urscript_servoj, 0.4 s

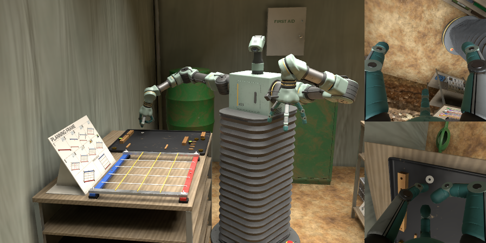R joints 62 102 -90 79 -113 62 42, 241 -785 60, 9 -30 -95, -26 91 -32, 10, tips 0 -1 147, 17 10 109, -16 10 109. L joints 119 72 -91 107 -132 148 -111, 382 415 328, 0 0 -100, 0 -100 0, 142, tips 0 82 147, 71 -41 147, -71 -41 147. Torso joints 357. Base. Camera 1724 1237 743, -65 -71 -26, -73 68 -2
servoj([1.0796, 1.7717, -1.5691, 1.3866, -1.9712, 1.0864, 0.7321]) # right
rq_move(237) # right
set_thumb([0.000, -0.001, 0.147]) # right
set_index([0.017, 0.010, 0.109]) # right
set_middle([-0.016, 0.010, 0.109]) # right
servoj([2.0770, 1.2512, -1.5819, 1.8741, -2.3083, 2.5776, -1.9320]) # left
rq_move(0) # left
set_thumb([0.000, 0.082, 0.147]) # left
set_index([0.071, -0.041, 0.147]) # left
set_middle([-0.071, -0.041, 0.147]) # left
set_torso([0.357])
set_base([0.000, 0.000, 0.0000])

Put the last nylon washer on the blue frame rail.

servoj([1.0792, 1.7741, -1.5650, 1.3887, -1.9725, 1.0913, 0.7290]) # right
rq_move(223) # right
set_thumb([0.000, -0.012, 0.151]) # right
set_index([0.020, 0.012, 0.120]) # right
set_middle([-0.019, 0.011, 0.120]) # right
set_base([0.000, 0.000, -0.0001])
